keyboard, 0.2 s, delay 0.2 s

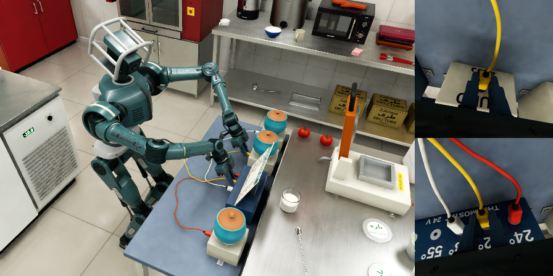R 167 1129 1037, 44 87 -20, 40 1 92, 16. L 252 1130 1236, 45 87 -19, 39 -1 92, 16. Base. Camera 1183, 3 64 77, 100 -4 0

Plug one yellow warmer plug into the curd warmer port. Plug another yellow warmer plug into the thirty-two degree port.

R> s1 x16 L> d1 x16 B 1 0 0.0
